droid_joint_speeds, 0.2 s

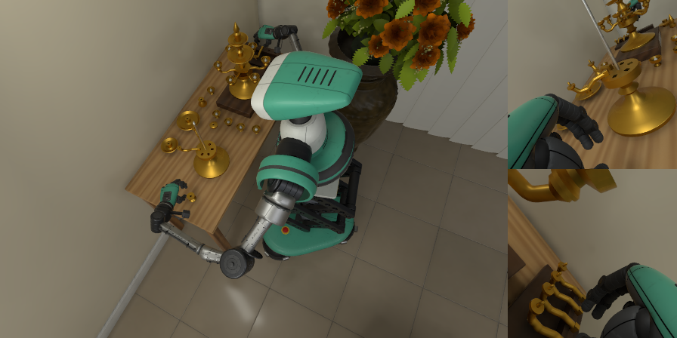R joints 7 25 59 97 50 -67 -53, 397 -669 836, 31 -30 -90, 94 -4 33, 23, tips 15 28 124, 23 66 125, 6 65 125, -10 40 66, -21 39 60. L joints 43 62 -37 89 125 -68 -67, 495 234 842, -5 -41 -91, -31 87 -38, 22, tips 15 -28 124, 24 -65 125, 7 -66 125, -10 -40 66, -21 -39 59. Torso joints 200. Base. Camera -24 602 2022, 20 -41 -89, -96 -27 -9

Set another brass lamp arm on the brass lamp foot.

[-0.03, -0.05, -0.16, -0.11, -0.37, 0.21, 0.11, 0.76, 0.000, 0.000, 0.000, 0.000, 0.000, 0.000, 0.000, 0.000, 0.000, 0.000, 0.000, 0.000, 0.000, 0.000, 0.000, 0.00, 0.00, 0.00, 0.00, 0.00, 0.00, 0.00, 0.77, 0.000, 0.000, 0.000, 0.000, 0.000, 0.000, 0.000, 0.000, 0.000, 0.000, 0.000, 0.000, 0.000, 0.000, 0.000, 0.000, 0.000, 0.000, 0.00]
